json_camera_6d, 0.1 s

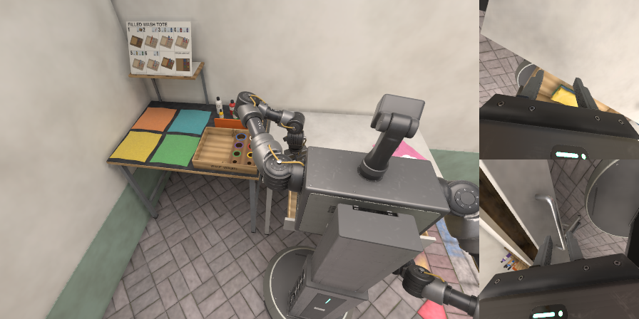R 587 407 1090, -13 3 99, -10 99 -4, 28. L 304 28 1241, 20 63 75, 95 -30 0, 59. Base. Camera 1855, -6 -67 -74
{"right": {"position": [0.587, 0.407, 1.090], "rotation": [0.987, 0.100, 0.128, -0.095, 0.995, -0.042], "gripper": 0.028}, "left": {"position": [0.304, 0.028, 1.241], "rotation": [-0.227, -0.714, 0.662, 0.953, -0.302, 0.002], "gripper": 0.059}, "base": [0.000, 0.000, 0.000]}

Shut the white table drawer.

{"right": {"position": [0.587, 0.407, 1.095], "rotation": [0.987, 0.100, 0.128, -0.096, 0.995, -0.042], "gripper": 0.028}, "left": {"position": [0.304, 0.028, 1.241], "rotation": [-0.227, -0.714, 0.662, 0.953, -0.302, 0.002], "gripper": 0.059}, "base": [0.000, 0.000, 0.000]}
